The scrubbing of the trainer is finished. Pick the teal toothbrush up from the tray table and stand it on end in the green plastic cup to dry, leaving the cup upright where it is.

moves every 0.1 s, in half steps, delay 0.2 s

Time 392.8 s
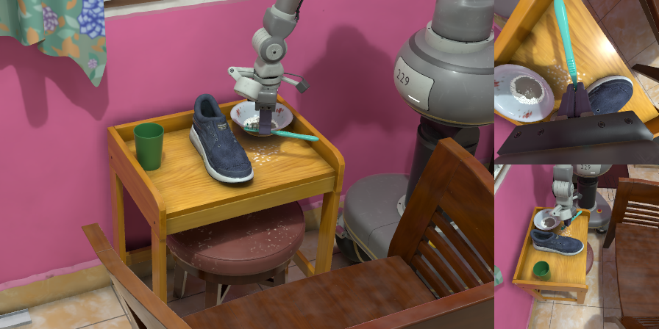C534 R525763686499600500490499400006e563629697

R409414492503496546500
R401422490503496546500
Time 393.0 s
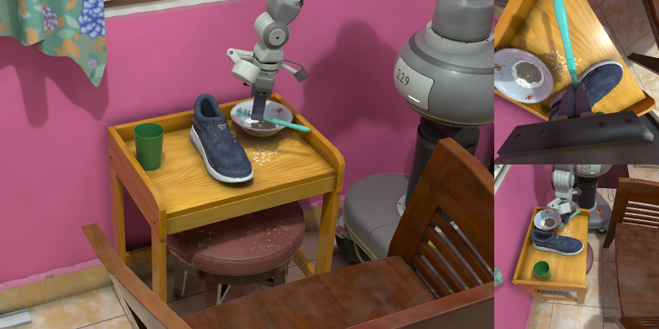C534 R519753686487599500491499400006e567621695

R397432489503496546500
R391438488503498546500
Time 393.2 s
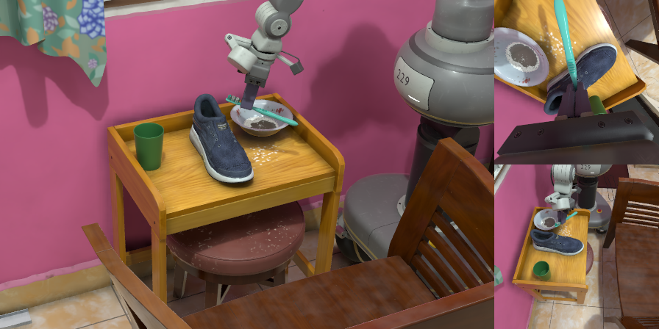C534 R512746685475597501492499400006e570617692

R385444490505498546500
R381450490505498546500
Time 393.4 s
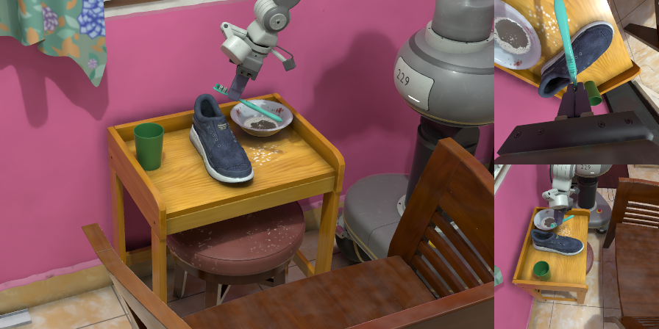C534 R504740684462593501493498400006e572615689

R375454487504496548500
R371460487504496548500
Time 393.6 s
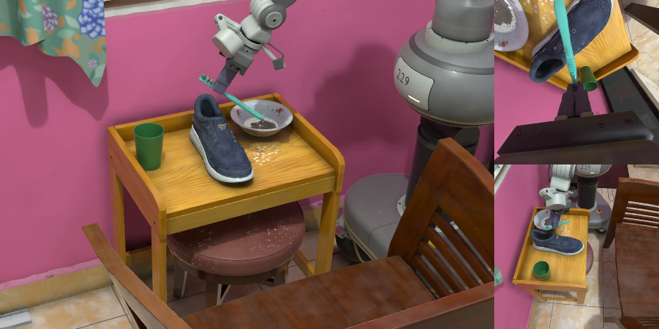C534 R494735683451587501494498400006e573616685

R365466485502496547500
R364472484503496546500
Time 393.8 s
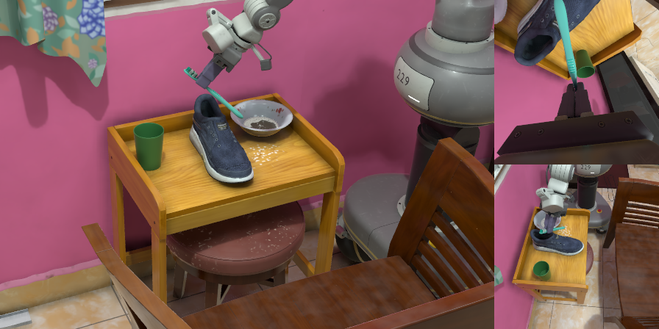C534 R484731682440580502495498400006e573619682

R361478485503498546500
R365482487504498544500
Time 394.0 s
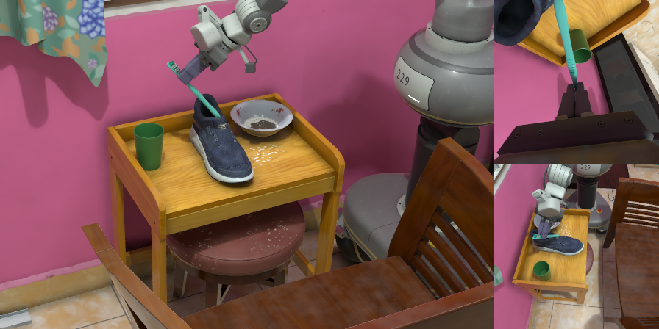C534 R473728681430571501497499400006e572624678

R378490486502498538500
R399494490502498532500
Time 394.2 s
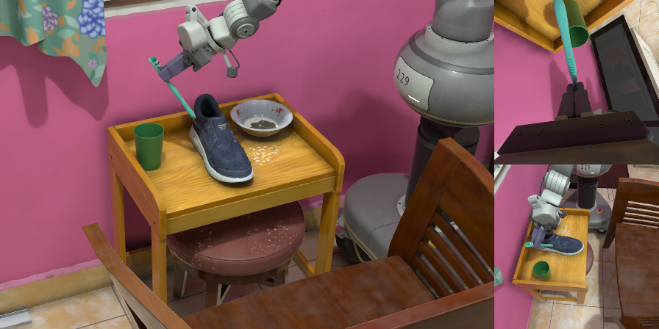C534 R461726680421562501497499400006e569632676

R426500492500498522500
R452504495500498513500
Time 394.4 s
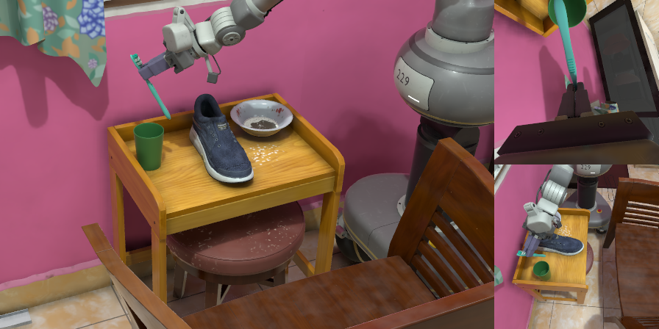C534 R450724678415552501498499400006e567642674

R475504497
hold
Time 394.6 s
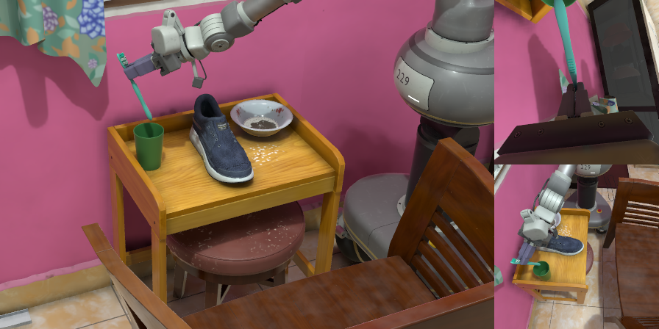C534 R442724677411546501499500400006e565650674

hold
hold
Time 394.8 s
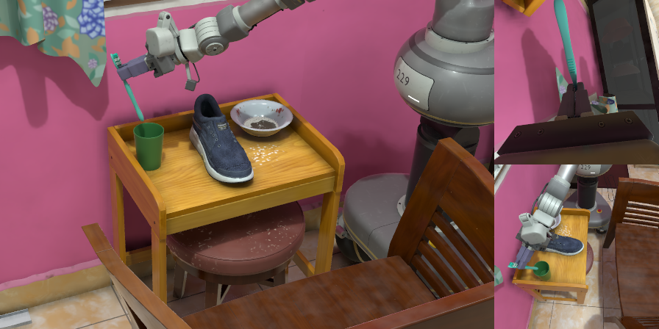C534 R439724677410544501499499400006e564654674

R506508501
R512520499
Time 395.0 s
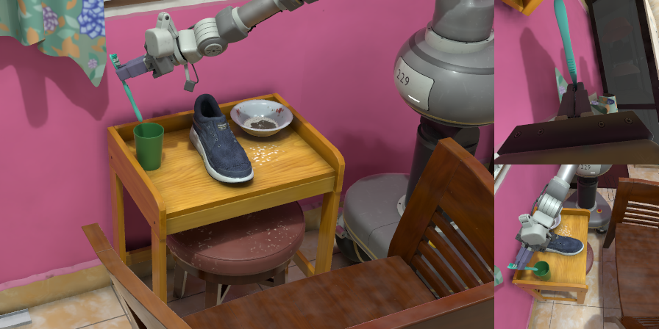C534 R439725677410543500499499400006e564654674

R519540498
R521556499
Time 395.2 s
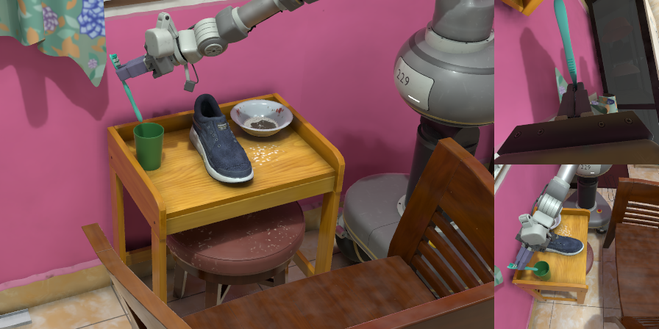C534 R439725677410544500499499400006e564655674

R522568500502500501500
R520574500
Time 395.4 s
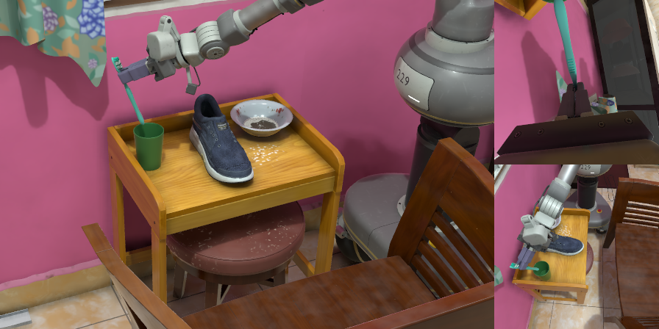C534 R441727677410544500499499400006e564656673

R518576500
R514574498
